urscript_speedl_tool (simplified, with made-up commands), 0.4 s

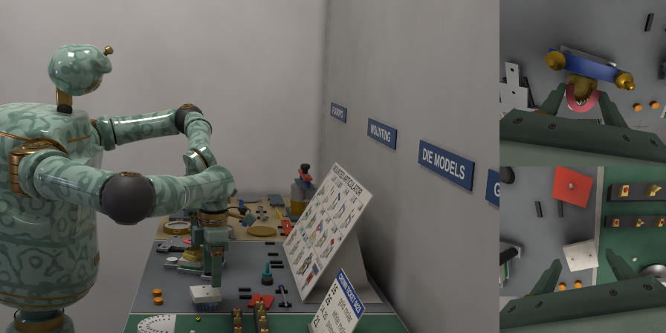R -73 495 1258, -1 100 0, 27 0 -96, 80. L -122 483 1483, 0 100 -1, -18 -1 -98, 61. Base. Camera 1426, 1 19 98, 100 -3 0

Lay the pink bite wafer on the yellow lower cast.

right: speedl(in_tool([0.000, 0.000, 0.000, 0.00, 0.00, 0.00]), a=5)
right: rq_move(70)
left: speedl(in_tool([-0.001, 0.000, 0.027, 0.00, 0.00, 0.00]), a=5)
left: rq_move(123)
set_base([0.000, 0.000, 0.000])
